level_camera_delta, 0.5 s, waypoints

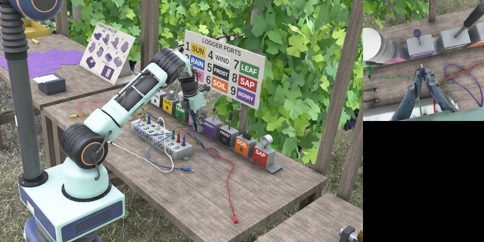R 114 845 1614, 24 95 19, 69 -3 -72, 11. Base. Camera 922, 2 45 89, 100 -5 0

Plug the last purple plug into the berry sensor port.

R509521508506506498489 B500500500
